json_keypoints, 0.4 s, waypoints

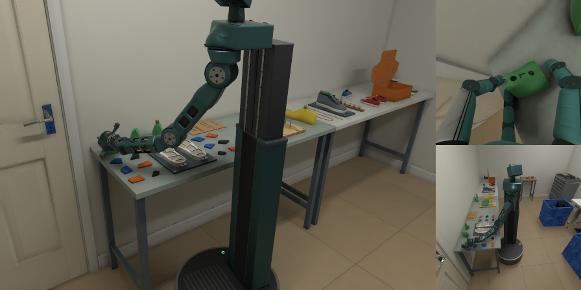R 441 -533 27, 10 -76 -64, -41 55 -73, 60, tips 0 -18 153, 68 39 152, -15 9 153. Base. Camera 686 1095 776, -44 -80 -42, -88 47 3
{"arm": {"points": [428.3, -441.6, 103.4, 457.0, -555.1, 55.7, 424.1, -511.1, -2.1], "thumb": [0.0, -17.9, 152.7], "index": [68.3, 39.4, 152.4], "middle": [-15.4, 8.9, 152.8]}, "base": [0.0, 0.0, 0.000]}

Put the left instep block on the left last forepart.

{"arm": {"points": [427.4, -441.3, 99.0, 457.0, -555.0, 52.0, 424.0, -511.2, -6.5], "thumb": [0.0, -17.2, 151.9], "index": [68.5, 39.7, 152.3], "middle": [-15.1, 9.2, 152.8]}}
